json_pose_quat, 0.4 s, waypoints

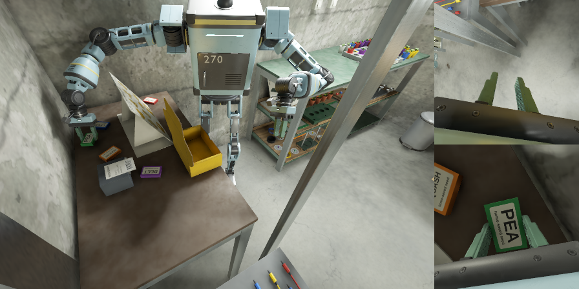R 368 -679 43, 23 3 -97, 10 -99 0, 54. L 464 237 152, 53 -8 -84, -82 -30 -48, 32. Base. Camera 1124 -63 719, -72 3 -69, 2 100 2
{"right": {"position": [0.368, -0.679, 0.043], "rotation": [0.007, -0.992, -0.051, -0.116], "gripper": 0.054}, "left": {"position": [0.464, 0.237, 0.152], "rotation": [0.130, -0.769, 0.576, -0.247], "gripper": 0.032}, "base": [0.000, 0.000, 0.000]}

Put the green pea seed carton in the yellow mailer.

{"right": {"position": [0.366, -0.668, 0.202], "gripper": 0.052}, "left": {"position": [0.464, 0.238, 0.152]}}
